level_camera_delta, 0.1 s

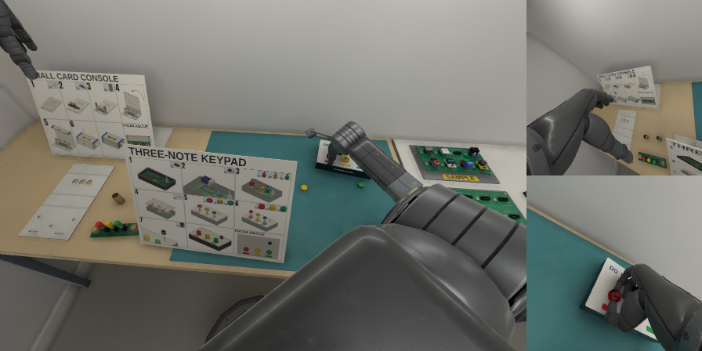R 249 608 546, 0 100 0, 32 0 95, 11, tips 17 28 106, 18 65 107, 7 43 71, -10 40 63, -21 39 57. L -400 176 387, 0 100 0, 57 0 -82, 96, tips 15 12 123, 21 -106 124, 4 -106 125, -13 -107 122, -28 -104 102. Base. Head -35 52. Camera 643, 0 79 61, 100 0 0

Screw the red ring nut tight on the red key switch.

R499499500501556500489t501508497i501492497m500500498r500500498l500499499 L500500500 B500500500
